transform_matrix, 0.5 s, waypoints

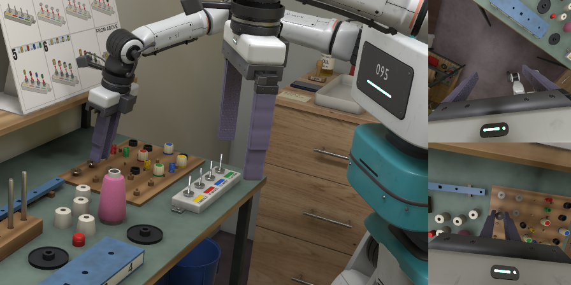R 621 -323 78, 14 -11 -98, -63 -78 0, 24. L 496 290 342, 0 0 -100, 0 -100 0, 128. Camera 775 1157 696, -25 -90 -36, -97 23 11
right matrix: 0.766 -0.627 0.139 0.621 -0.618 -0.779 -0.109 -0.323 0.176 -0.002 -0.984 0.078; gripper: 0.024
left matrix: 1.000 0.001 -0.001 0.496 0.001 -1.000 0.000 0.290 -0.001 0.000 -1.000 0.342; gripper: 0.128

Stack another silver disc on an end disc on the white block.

right matrix: 0.767 -0.628 0.133 0.448 -0.618 -0.779 -0.109 -0.233 0.172 0.001 -0.985 0.095; gripper: 0.000
left matrix: 1.000 0.001 0.000 0.496 0.001 -1.000 0.000 0.290 0.000 0.000 -1.000 0.342
